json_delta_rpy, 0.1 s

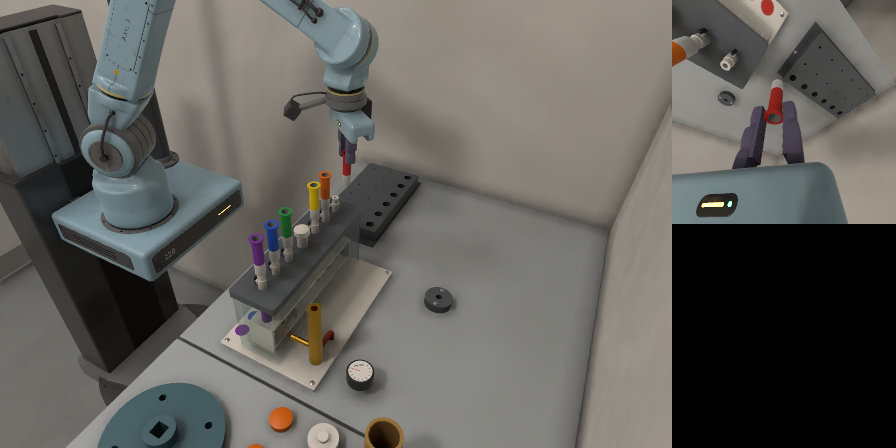R 511 129 1044, 0 0 -100, -76 65 0, 20. Camera 857 -538 1464, -38 69 -62, 88 48 0

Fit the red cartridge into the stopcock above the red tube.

{"arm": {"position": {"x": 2.7, "y": -15.2, "z": 10.7}, "grip": 0.20}}
